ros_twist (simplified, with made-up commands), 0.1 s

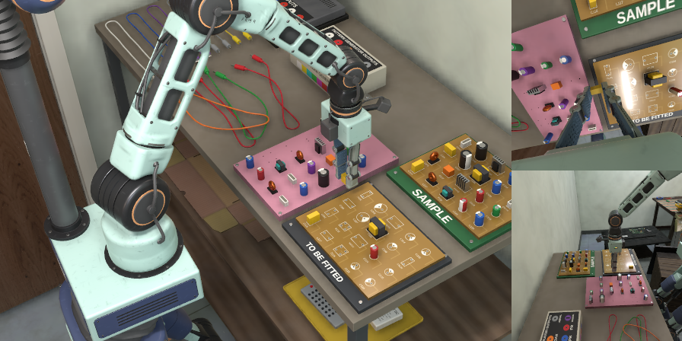R 498 45 54, 1 0 -100, 8 -100 0, 25. Camera -176 -1094 1312, 28 68 -68, 89 -44 -7

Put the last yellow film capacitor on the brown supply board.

twist: {linear: {x: -0.041, y: -0.112, z: 0.002}, angular: {x: 0.00, y: 0.00, z: 0.00}}
gripper: {position: 0.017}
